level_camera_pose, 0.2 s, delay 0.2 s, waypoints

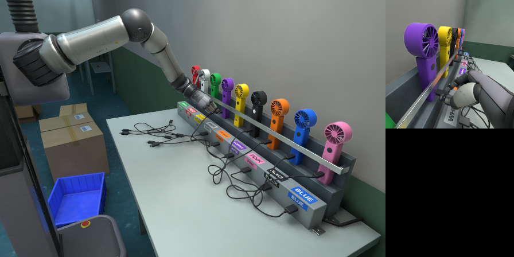R 99 344 886, 65 72 25, 37 -2 -93, 2, tips 13 30 104, 13 51 106, 6 38 53, -8 36 47. Base. Camera 1269, 0 43 90, 100 -1 0
R525586471565572525537498407002t500500500i500500500m500500500r500500500 B500500500

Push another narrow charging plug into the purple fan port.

R525586471566571526539499408000t502508498i501490497 B500501500
